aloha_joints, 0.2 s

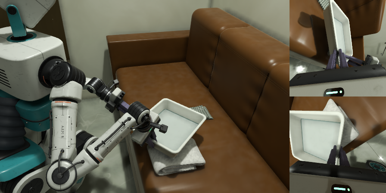R joints -47 24 62 136 63 -89 80, 223 -486 506, 40 -2 -92, -91 8 -40, 12. L joints 43 -13 -84 86 28 -40 100, 292 -370 537, 13 -87 -47, -4 -48 88, 12. Torso joints 10. Camera -375 -810 1236, 69 43 -58, 53 -85 1
[0.751, -0.222, -1.470, 1.506, 0.486, -0.694, 1.739, 0.09, -0.825, 0.426, 1.079, 2.373, 1.093, -1.558, 1.391, 0.10, 0.010]

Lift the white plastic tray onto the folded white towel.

[0.731, -0.250, -1.507, 1.510, 0.495, -0.690, 1.717, 0.00, -0.853, 0.278, 1.183, 2.404, 1.097, -1.576, 1.296, 0.00, 0.011]
